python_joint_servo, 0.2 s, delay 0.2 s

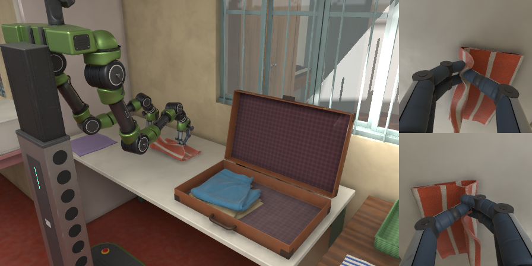R joints -12 15 92 -9 -71 -166, 603 -128 887, -5 0 -100, -100 4 5, 0, tips 0 -2 140, 12 1 142, -12 7 144. L joints -11 15 92 -8 -71 -167, 604 132 887, -5 0 -100, 100 4 -5, 0, tips 0 5 141, 12 -8 144, -12 -9 144. Torso joints 664. Base. Camera -662 -1357 1699, 69 61 -39, 65 -76 -2
right.servo_j([-0.203, 0.259, 1.602, -0.155, -1.231, -2.898])
right.gripper.move(0.000)
right.move_thumb(0.000, -0.002, 0.140)
right.move_index(0.012, 0.001, 0.142)
right.move_middle(-0.012, 0.007, 0.144)
left.servo_j([-0.194, 0.261, 1.600, -0.146, -1.231, -2.907])
left.gripper.move(0.000)
left.move_thumb(0.000, 0.005, 0.141)
left.move_index(0.012, -0.008, 0.144)
left.move_middle(-0.012, -0.009, 0.144)
torso.move(0.664)
base.move(0.000, 0.000, 0.000)

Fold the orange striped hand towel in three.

right.servo_j([-0.189, 0.337, 1.455, -0.148, -1.165, -2.902])
right.move_thumb(0.000, 0.017, 0.128)
right.move_index(0.012, -0.012, 0.135)
right.move_middle(-0.012, -0.012, 0.135)
left.servo_j([-0.183, 0.322, 1.474, -0.143, -1.168, -2.908])
left.move_thumb(0.000, -0.015, 0.128)
left.move_index(0.012, 0.009, 0.135)
left.move_middle(-0.012, 0.011, 0.135)
